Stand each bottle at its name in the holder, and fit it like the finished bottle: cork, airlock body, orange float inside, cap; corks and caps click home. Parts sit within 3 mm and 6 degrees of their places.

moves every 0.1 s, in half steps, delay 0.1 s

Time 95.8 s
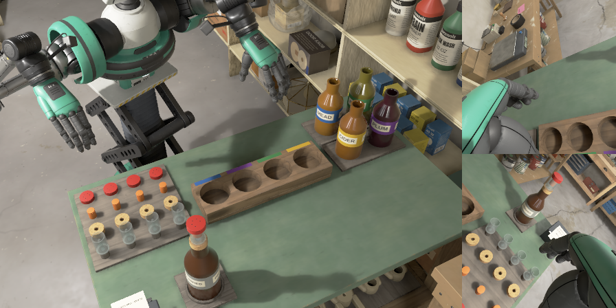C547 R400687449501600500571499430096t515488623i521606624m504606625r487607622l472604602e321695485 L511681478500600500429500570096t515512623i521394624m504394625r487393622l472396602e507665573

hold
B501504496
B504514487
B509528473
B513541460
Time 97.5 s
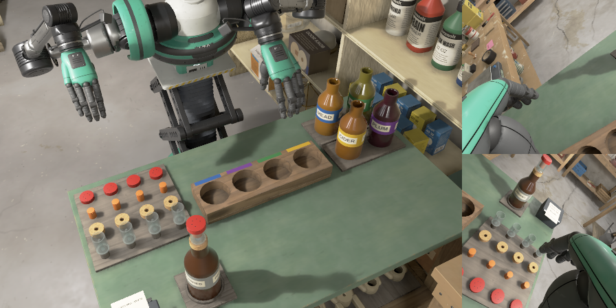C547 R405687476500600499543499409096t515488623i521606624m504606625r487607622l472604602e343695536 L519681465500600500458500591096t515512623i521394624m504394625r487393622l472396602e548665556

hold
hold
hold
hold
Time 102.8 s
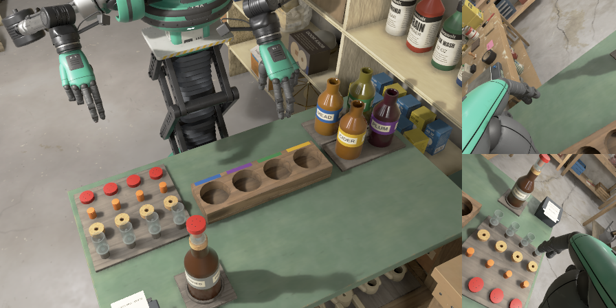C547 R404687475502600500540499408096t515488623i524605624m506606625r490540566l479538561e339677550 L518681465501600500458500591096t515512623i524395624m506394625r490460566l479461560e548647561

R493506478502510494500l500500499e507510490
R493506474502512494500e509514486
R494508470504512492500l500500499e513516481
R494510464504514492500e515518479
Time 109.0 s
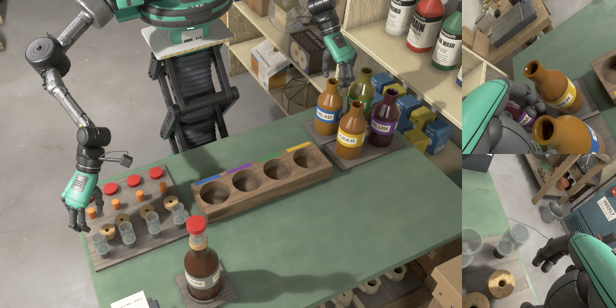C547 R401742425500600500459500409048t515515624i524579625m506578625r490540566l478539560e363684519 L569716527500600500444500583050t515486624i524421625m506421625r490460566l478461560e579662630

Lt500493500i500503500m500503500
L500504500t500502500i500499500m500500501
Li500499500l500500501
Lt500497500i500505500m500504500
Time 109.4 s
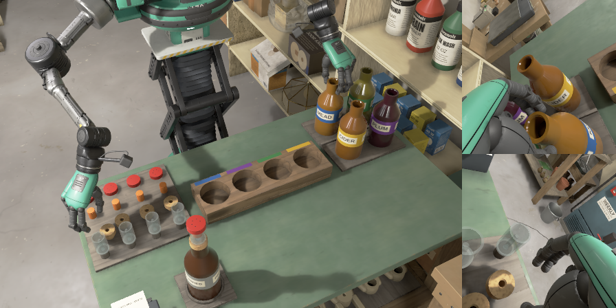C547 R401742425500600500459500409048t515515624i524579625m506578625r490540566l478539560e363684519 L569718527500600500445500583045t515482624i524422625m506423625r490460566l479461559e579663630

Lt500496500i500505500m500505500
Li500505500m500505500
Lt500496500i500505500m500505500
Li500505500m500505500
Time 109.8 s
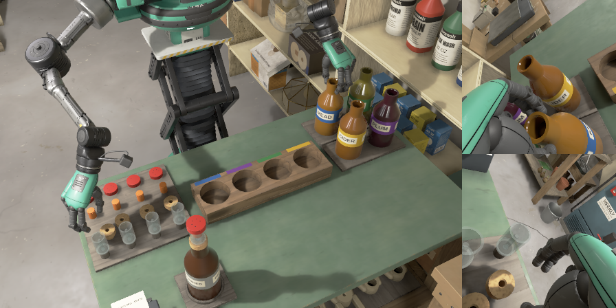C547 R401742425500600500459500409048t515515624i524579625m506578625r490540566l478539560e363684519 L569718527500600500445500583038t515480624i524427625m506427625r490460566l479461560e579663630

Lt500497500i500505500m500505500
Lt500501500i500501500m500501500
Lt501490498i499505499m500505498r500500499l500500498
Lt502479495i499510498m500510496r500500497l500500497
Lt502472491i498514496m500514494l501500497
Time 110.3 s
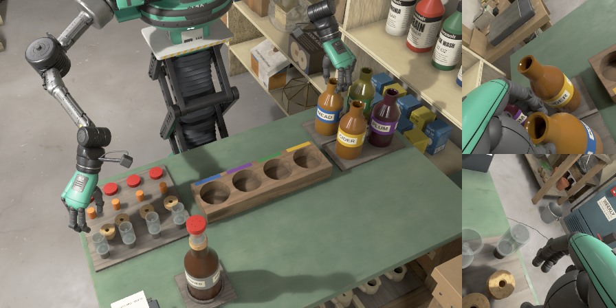C547 R401742425500600500459500409048t515515624i524579625m506578625r490540566l478539560e363684519 L569718527500600500444500583032t515477624i524430626m506430626r490460565l479461559e579663630

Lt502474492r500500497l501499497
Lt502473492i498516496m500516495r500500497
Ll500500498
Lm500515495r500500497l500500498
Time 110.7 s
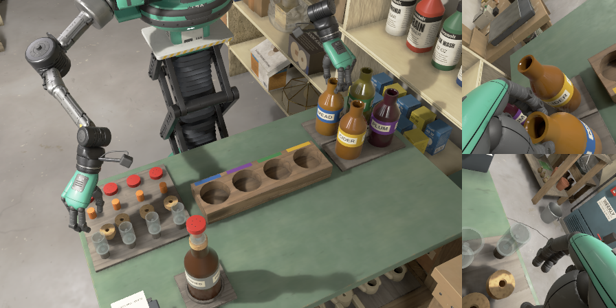C547 R401742425500600500459500409048t515515624i524579625m506578625r490540566l478539560e363684519 L569718527500600500444500583030t515476624i524431625m506431625r490460561l479460555e579663630

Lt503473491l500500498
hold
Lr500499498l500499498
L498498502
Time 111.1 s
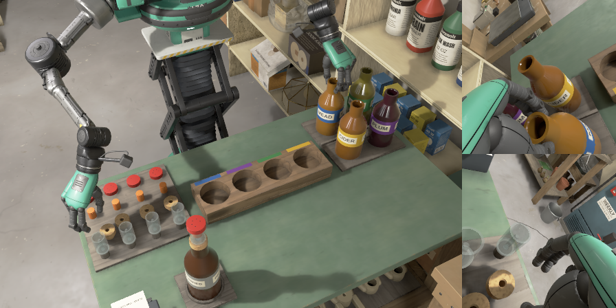C547 R401742425500600500459500409048t515515624i524579625m506578625r490540566l478539560e363684519 L569718527500600500444500583030t515476624i524431626m506431625r490460559l479460553e579663630

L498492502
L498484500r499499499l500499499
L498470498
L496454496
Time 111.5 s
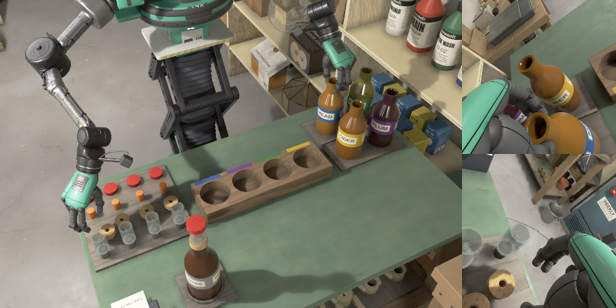C547 R401742425500600500459500409048t515515624i524579625m506578625r490540566l478539560e363684519 L569718527500600501444499583030t515476624i524431626m506431626r490459557l478459552e579663630

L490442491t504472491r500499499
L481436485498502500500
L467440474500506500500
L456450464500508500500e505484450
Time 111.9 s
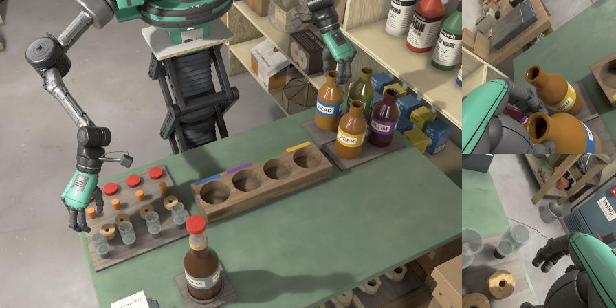C547 R401742425500600500459500409048t515515624i524579625m506578625r490540566l478539560e363684519 L567709526500600500445500583030t515476624i524431626m506431626r490458556l478458551e579661628

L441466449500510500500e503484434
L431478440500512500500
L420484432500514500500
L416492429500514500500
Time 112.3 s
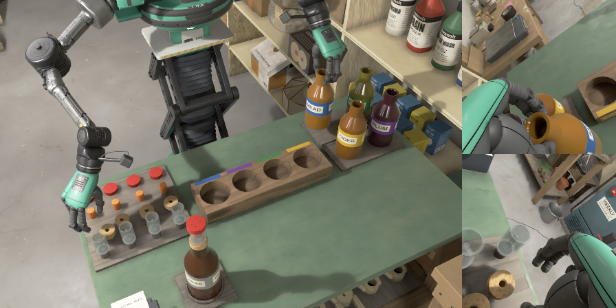C547 R401742425500600500459500409048t515515624i524579625m506578625r490540566l478539560e363683519 L554702515500600501452499588030t516476624i524431626m506431626r490458556l478458551e579659611

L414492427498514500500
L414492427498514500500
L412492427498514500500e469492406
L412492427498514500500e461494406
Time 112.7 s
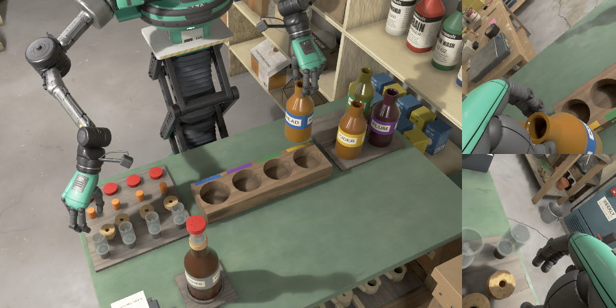C547 R401742425500600500459500409048t515515624i524579625m506578625r490540566l478539560e363684519 L537703500500600501460499592030t516476624i524431626m506431626r490458556l478458551e574658592

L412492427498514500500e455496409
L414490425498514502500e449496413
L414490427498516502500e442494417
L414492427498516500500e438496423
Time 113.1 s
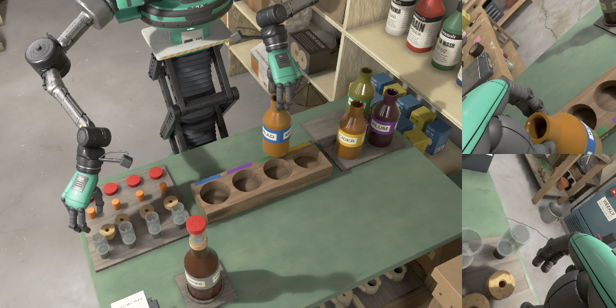C547 R401742424500600500459500409048t515515624i524579625m506578625r490540566l478539560e363684519 L519703485499600501469499595030t516476624i524431626m506431626r490458556l478458551e564658574

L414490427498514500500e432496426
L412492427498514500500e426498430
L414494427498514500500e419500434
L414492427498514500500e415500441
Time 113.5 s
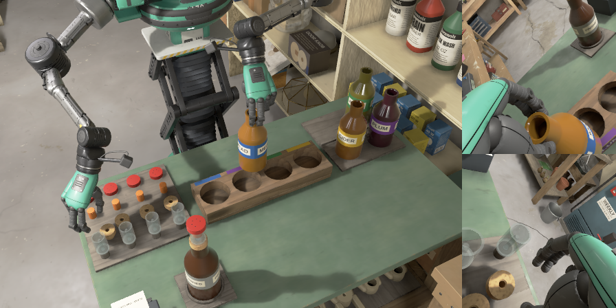C547 R401742425500600500459500409048t515515624i524579625m506578625r490540566l478539560e363684519 L502702471500600501480499598030t516476624i524431626m506431626r490458556l478458551e549658560

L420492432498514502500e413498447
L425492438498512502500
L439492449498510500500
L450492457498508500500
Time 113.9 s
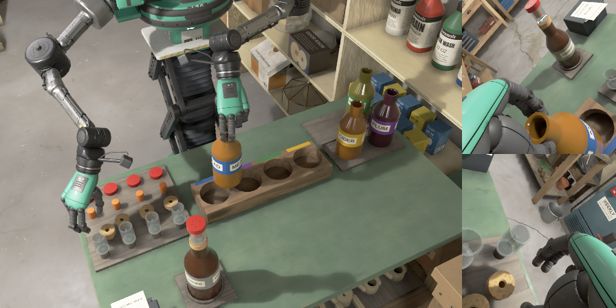C547 R401742424500600500459500409048t515515624i524579625m506578625r490540566l478539560e363684519 L486702457499600501488499599030t516476624i524431626m506431626r490458556l478458551e531658551

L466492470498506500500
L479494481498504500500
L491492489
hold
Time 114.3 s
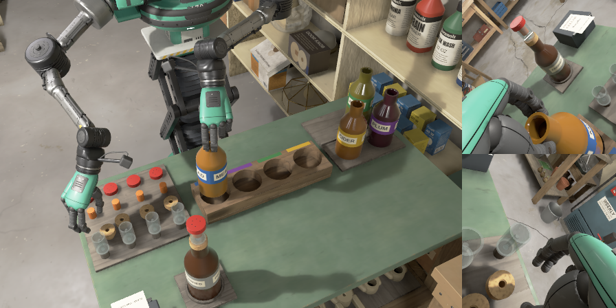C547 R401743424500600500459500409048t515515624i524579625m506578625r490540566l478539560e363684519 L479702451500600501492499600030t516476624i524431626m506431626r490458556l478458551e522658548

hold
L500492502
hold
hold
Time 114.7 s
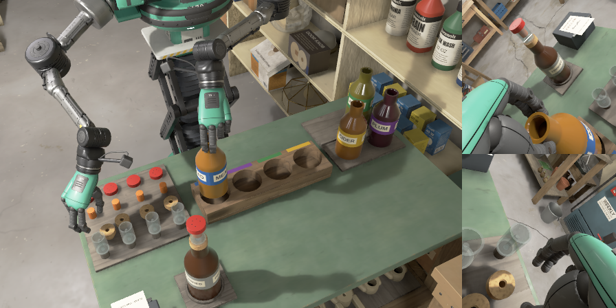C547 R401742424500600500459500409048t515515624i524579625m506578625r490540566l478539560e363684519 L479702451500600500492500600030t516476624i524431626m506431626r490458556l478458551e522658548

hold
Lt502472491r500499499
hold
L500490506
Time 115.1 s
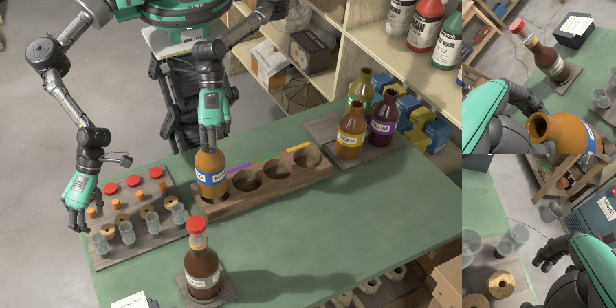C547 R401742424500600500459500409048t515515624i524579625m506578625r490540566l478539560e363684519 L478702451500600500492500600030t516476624i524431626m506431626r490458556l478458551e522658548

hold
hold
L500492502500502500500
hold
